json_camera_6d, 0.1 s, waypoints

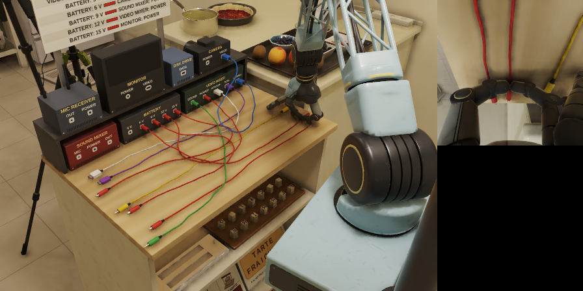R 300 -96 1541, 9 71 70, -73 -43 53, 0, tips 0 -13 158, 30 125 157, 0 10 161, -30 121 161. Camera 832, 0 -81 -59
{"arm": {"position": [0.300, -0.096, 1.541], "rotation": [-0.682, 0.552, -0.479, -0.726, -0.435, 0.533], "gripper": 0.000, "thumb": [0.000, -0.013, 0.158], "index": [0.030, 0.125, 0.157], "middle": [0.000, 0.010, 0.161], "ring": [-0.030, 0.121, 0.161]}}

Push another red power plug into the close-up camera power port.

{"arm": {"position": [0.300, -0.096, 1.542], "rotation": [-0.681, 0.552, -0.480, -0.728, -0.439, 0.528], "gripper": 0.000, "thumb": [0.000, -0.011, 0.156], "index": [0.030, 0.119, 0.161], "middle": [0.000, 0.004, 0.157], "ring": [-0.030, 0.122, 0.159]}}
